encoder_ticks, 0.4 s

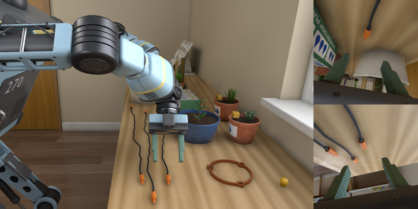R joints 126 6 -128 70 90 -97 -28, 573 -202 67, -2 -69 -72, 100 -3 1, 60. L joints 124 33 -122 81 70 -96 -40, 580 393 72, -1 70 -71, -100 -1 0, 60. Torso joints 391. Base. Camera 502 -792 418, 6 95 -32, 100 -5 3
3478,2117,594,2846,3072,946,1733,60,3463,2426,655,2964,2847,959,1589,60,391,0,0,2048

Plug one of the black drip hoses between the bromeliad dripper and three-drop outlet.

3472,2108,590,2832,3069,940,1726,60,3454,2422,654,2951,2838,968,1582,60,391,0,0,2048
